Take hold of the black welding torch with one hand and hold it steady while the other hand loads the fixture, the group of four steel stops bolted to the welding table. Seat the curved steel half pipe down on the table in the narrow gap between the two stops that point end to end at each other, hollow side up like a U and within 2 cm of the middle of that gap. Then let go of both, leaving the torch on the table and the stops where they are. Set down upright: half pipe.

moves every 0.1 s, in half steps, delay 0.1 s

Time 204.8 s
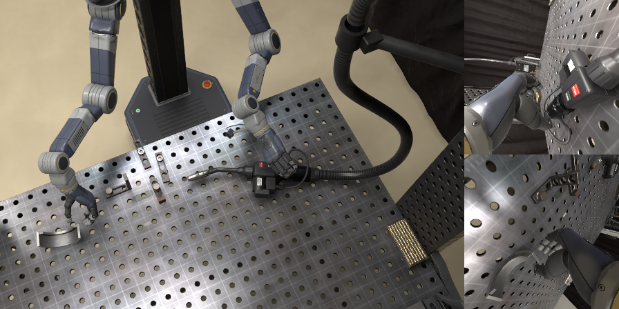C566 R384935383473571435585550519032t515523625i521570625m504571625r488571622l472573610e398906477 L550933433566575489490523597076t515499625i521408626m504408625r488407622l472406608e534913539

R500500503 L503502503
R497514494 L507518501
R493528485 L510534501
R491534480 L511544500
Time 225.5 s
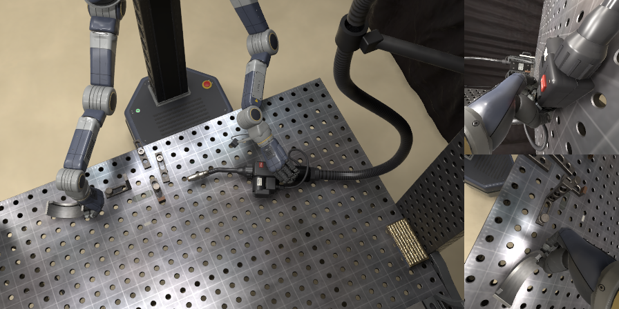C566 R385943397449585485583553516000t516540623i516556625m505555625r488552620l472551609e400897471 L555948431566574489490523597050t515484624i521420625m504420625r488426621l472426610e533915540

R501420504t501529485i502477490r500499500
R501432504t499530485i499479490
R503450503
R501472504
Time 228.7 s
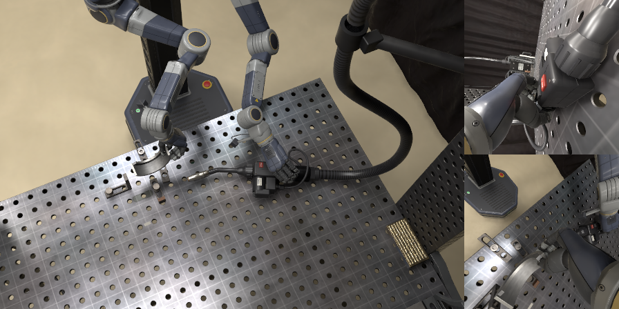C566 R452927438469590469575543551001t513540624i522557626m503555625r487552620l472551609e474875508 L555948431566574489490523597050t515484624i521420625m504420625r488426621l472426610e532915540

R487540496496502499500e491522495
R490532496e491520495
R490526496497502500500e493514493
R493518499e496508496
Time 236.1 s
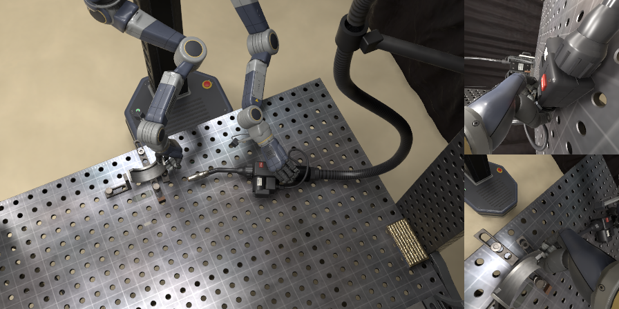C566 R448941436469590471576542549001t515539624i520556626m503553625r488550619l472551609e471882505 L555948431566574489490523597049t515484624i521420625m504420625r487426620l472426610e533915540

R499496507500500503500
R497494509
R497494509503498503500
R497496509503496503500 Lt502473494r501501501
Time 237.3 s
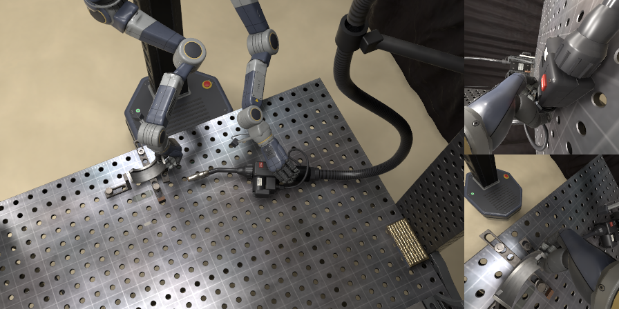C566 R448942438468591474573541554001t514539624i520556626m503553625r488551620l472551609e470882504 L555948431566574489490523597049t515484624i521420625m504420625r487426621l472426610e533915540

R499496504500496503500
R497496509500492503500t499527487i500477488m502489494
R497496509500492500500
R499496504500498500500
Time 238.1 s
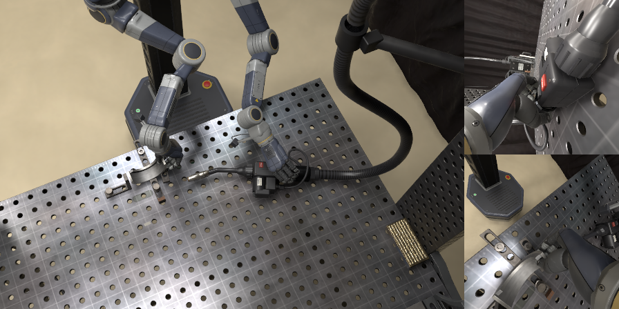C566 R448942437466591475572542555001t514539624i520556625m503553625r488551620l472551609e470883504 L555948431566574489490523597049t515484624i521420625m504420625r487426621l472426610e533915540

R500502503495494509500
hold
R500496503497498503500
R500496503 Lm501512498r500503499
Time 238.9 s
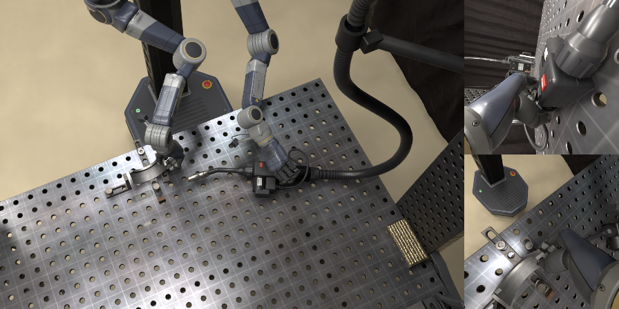C566 R448944437462588472568548556001t514539624i520556625m503553625r488551620l472551609e470885506 L555948431566574489490523597049t515484624i521420625m504420626r487426621l472426610e533915540

R501510504490500516500e505512521
R500510506489500517500
R500510506489498517500
R500510503490498519500
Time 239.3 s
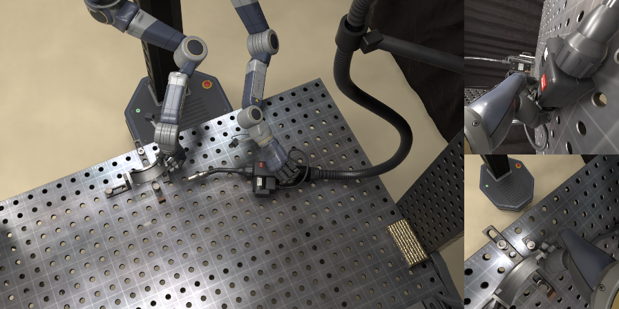C566 R448946437452581467562558553001t514539624i520556625m503553625r488551620l472551609e471888510 L555948431566574489490523597049t515484624i521420625m504420626r487426621l472426610e533915540

R499510501492500517500 Lt501474495m500511498r501501500
R499508501495500514500
hold
hold
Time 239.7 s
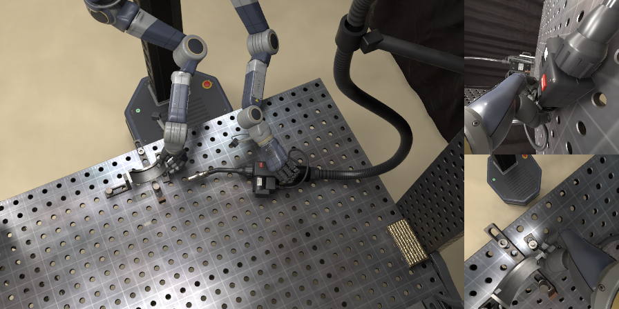C566 R447949437444574463555567550001t514539624i520556625m503553625r488550620l472551609e470892514 L555948431566574489490523597049t515484624i521420625m504420626r488426621l472426610e533915540

R500498503499500501500
hold
R499500501500500500500t499521491i500482492m501493496
Rt499507498i500494498m501497499r500499500
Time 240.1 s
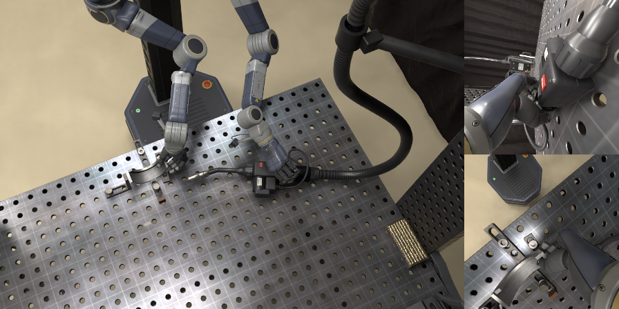C566 R447949437444574463555567550001t514539624i520556625m503553625r488550620l472551609e470893515 L555948431566574489490523597050t515484624i521420625m504420626r488426621l472426610e533915540

Rt500499500i499501500m500501500r500501500l500501500
Rt499498500i498502500m500502500r500503500l500502500
Rt499497500i499503500m499504500r500504500l500504500
Rt499497500i499504500m500504500r500505500l500505500
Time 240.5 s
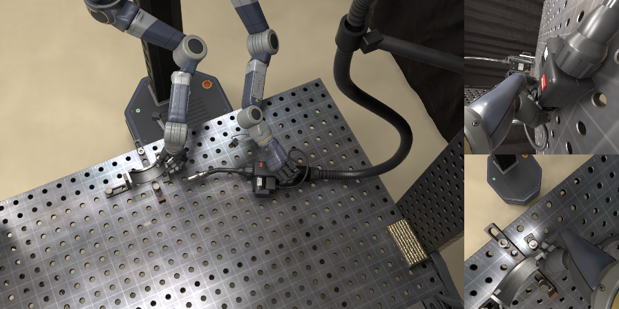C566 R447949437444574463555567550005t515536624i521558626m504555625r488552619l472552609e470892514 L555948431566574489490523597049t515484624i521420625m504420626r488426621l472426610e533915540

R500500503t500494500i500506500m500509501r500509501l500510500
Rt500496500i500504500m500510501r500509502
Ri501503500m501511501l500508500
Rm501511502r500504501l500505500
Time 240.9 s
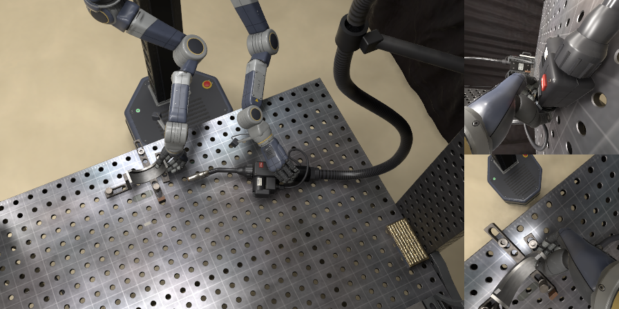C566 R447949437444574463555567550014t514531624i520562625m504559623r488561621l472562609e470892514 L555948431566574489490523597049t515484624i521420625m504420626r488426621l472426610e533915540

R500500503t501497500i501505500m501513503r500504500l500506500
R503494506t500494500i501509500m500516503r500506500l500507500
R507486507i501509500m500517503
R511478508t500497500i501508500m500515503
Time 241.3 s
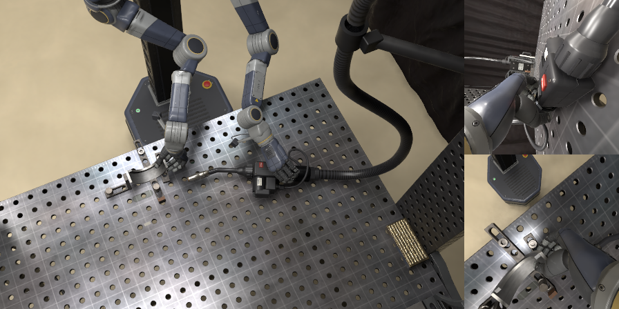C566 R447947437444574463555567550025t515527624i521567625m505568624r488567621l472569609e470892515 L555948431566574489490523597049t515484624i521420625m504420626r488426621l472426610e533915540

R513468510i500501500
R516460510i499498500m500495500e511476503
R517458511i499496500m499491499
R516462510m499491499
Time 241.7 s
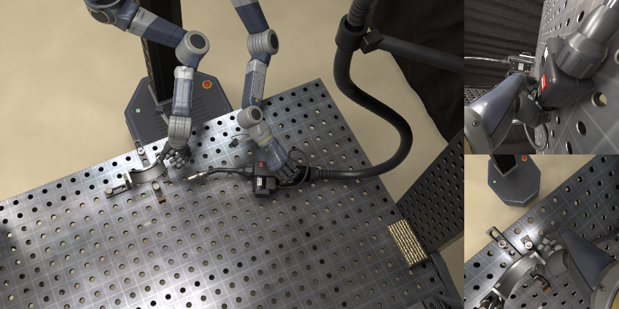C566 R451940439444574463555567550032t515525624i521570625m505576626r488569621l472571609e472889516 L555948431566574489490523597050t515484624i521420625m504420626r488426621l472426610e533915540

R511470508
R504484504m500498500
R500494503
hold
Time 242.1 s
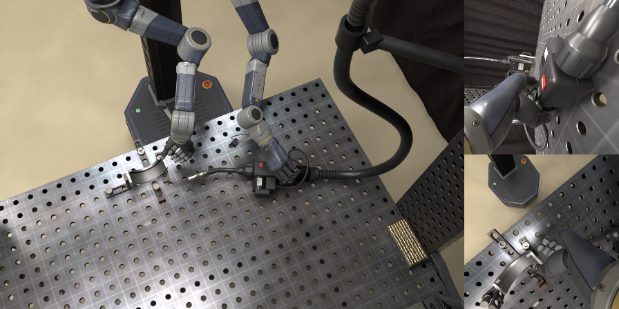C566 R453935440444574463555567550028t515525624i521568625m504569625r488569621l472571609e474886517 L555948431566574489490523597049t515484624i521420625m504420626r488426621l472426610e533915540

hold
R496492501 Lt501480496i499513498m500509498
R492484503 Lt500493500i500505500m500503500r500501500
R487476504 Lt500501500i500499500m500499500r500499500l500499500
R485474505 Lt500502500i500498500m500498500r500498500l500497500
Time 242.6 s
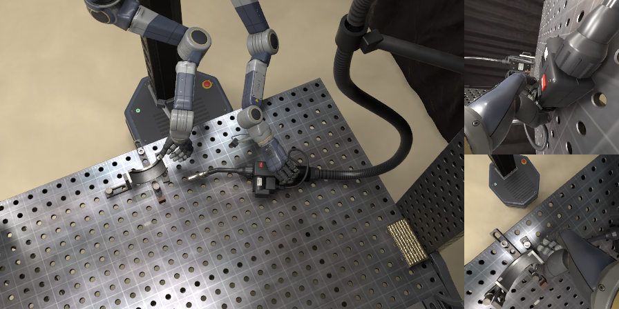C566 R452933440444574463555567550028t515525624i521568625m504569625r488569621l472571609e474886517 L555948431566574489490523597051t515485625i522419626m504419626r488426621l472426610e533915540

R482472505 Lt500503500i500497500m500497500r500496500l500496500
R482470505 L500500503t500504500i500497500m500496500r500495500l500495500
R482470505e504484493 Lt500513500i500488500m500488500r500486500l500485499
R482470505 Lm500487499r500482500l500485498
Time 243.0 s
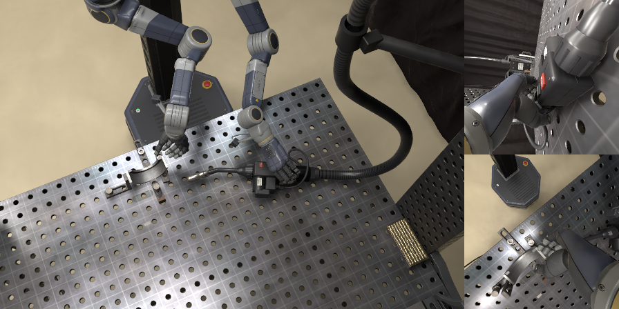C566 R448927441444574463555567550028t515525624i521568625m504569625r488569621l472571609e474884516 L555948432566574490490523597059t515489625i522415626m504415626r488421621l472421610e533915540

R482470505 Li499493500m500493500r500487500
R482470505 Li499500500m500501500r500495500l501496498
R483472506 Lm500503500l500497499
R485474505 L499494501r500501500
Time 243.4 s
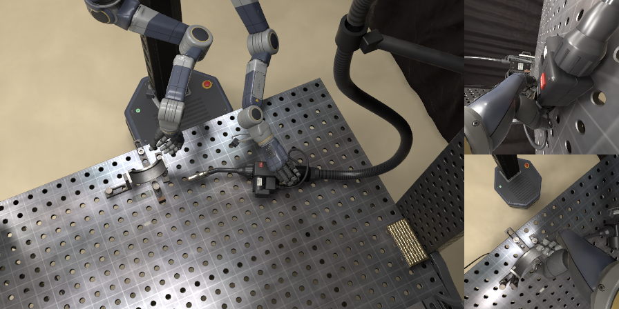C566 R445921441444574463555567550028t515525624i521568625m504569625r488569621l472571609e475881516 L555948432566574490490523597078t515499625i521406626m504406626r488406621l473409609e533915540

R486478503 L494480503t500499500
R490484502 L490464504
R494492503 L486450506
L483442506e510488490
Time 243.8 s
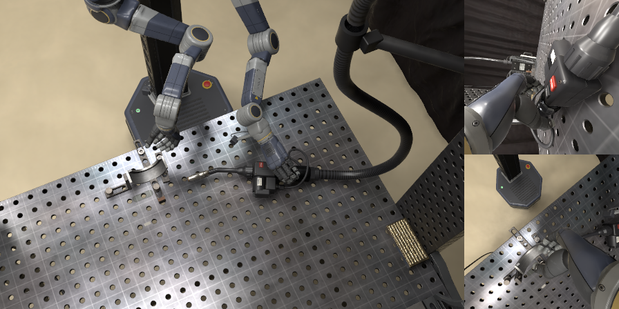C566 R442917442444574463555567550028t515525624i521568625m504569625r488569621l472571609e475880515 L554943432566574489490523597077t515499625i521407626m504407625r488407621l472406608e533915540

L480432506
L479424507
L478422509
L479426507
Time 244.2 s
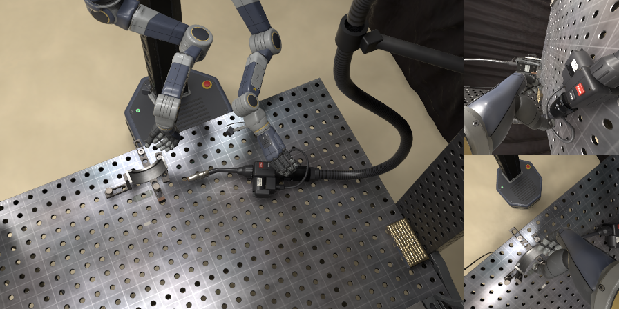C566 R442917442444574463555567550028t515525624i521568625m504569625r488569621l472571609e475880515 L550928433566574489490523597077t515499625i521407626m504407625r488407621l472406608e534913539

L482442505
L487458504
L493480504
hold
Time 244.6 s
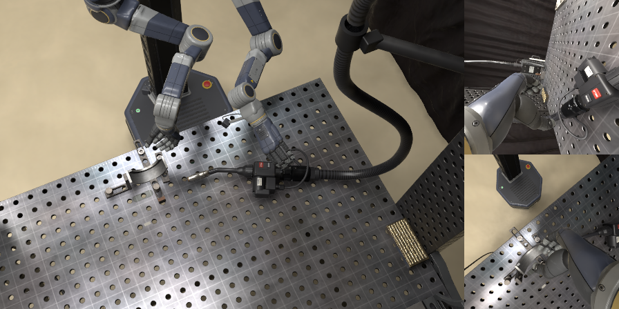C566 R442917442444574463555567550028t515525624i521568625m504569625r488569621l472571609e475880515 L547917434566574489490523597077t515499625i521407626m504407625r488407621l472406608e535910535

hold
hold
L499498501
R497498500 L497498500
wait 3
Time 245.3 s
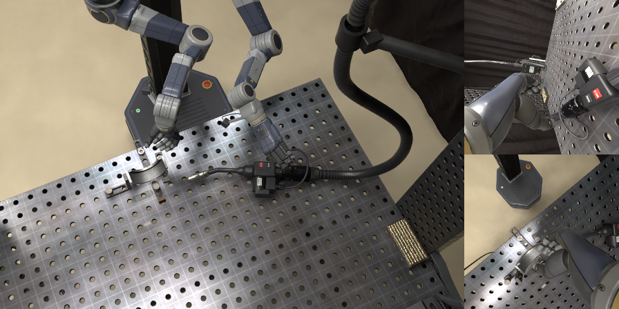C566 R442917442444574463555567550028t515525624i521568625m504569625r488569621l472571609e475880514 L547917434566574489490523597077t515499625i521407626m504407625r488407621l472406608e535909535

hold
hold
hold
hold
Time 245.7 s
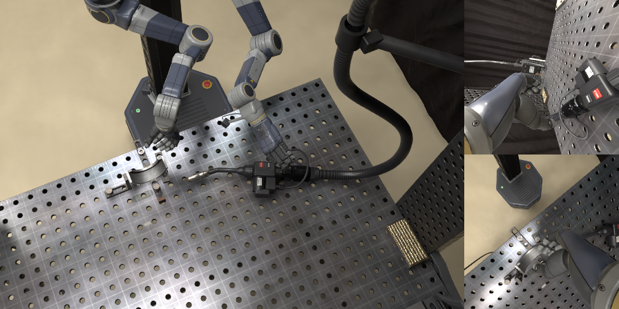C566 R442917442444574463555567550028t515525624i521568625m504569625r488569621l472571609e475880514 L547917434566574489490523597077t515499625i521407626m504407625r488407621l472406608e535909535

hold
hold
hold
hold
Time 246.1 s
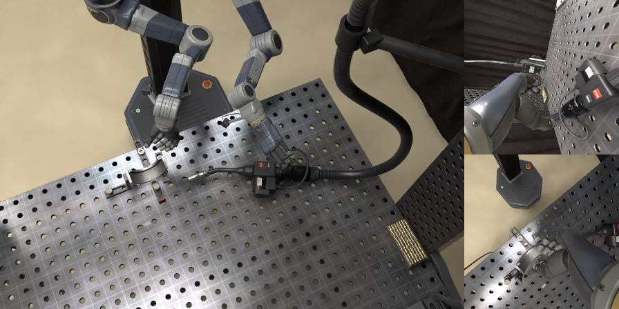C566 R442917442444574463555567550028t515525624i521568625m504569625r488569621l472571609e475880514 L547917434566574489490523597077t515499625i521407626m504407625r488407621l472406608e535909535

done
